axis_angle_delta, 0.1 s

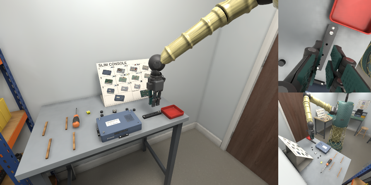R 668 -449 90, 0 -1 -100, -93 37 0, 17. Base. Camera 329 110 472, 57 -70 -44, -77 -63 1

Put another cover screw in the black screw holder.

position: 3.5 4.4 1.1; rotation: 0.01 0.00 1.00 5.1
base: 0.0 0.0 0.0
